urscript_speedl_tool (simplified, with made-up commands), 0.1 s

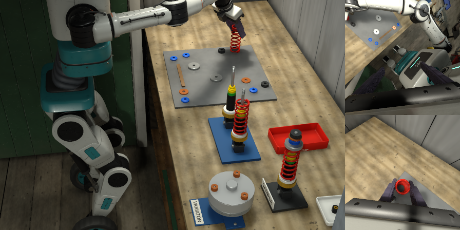R 269 1027 1856, 39 87 31, 62 0 -78, 43. L -125 657 1784, -22 91 -36, -36 -42 -83, 128. Base. Camera 1124, 0 62 78, 100 1 0

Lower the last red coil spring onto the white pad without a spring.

right: speedl(in_tool([0.015, -0.001, -0.025, 0.00, 0.00, 0.00]), a=5)
right: rq_move(189)
left: speedl(in_tool([0.000, 0.000, 0.000, 0.00, 0.00, 0.00]), a=5)
left: rq_move(0)
set_base([0.000, 0.000, 0.00])
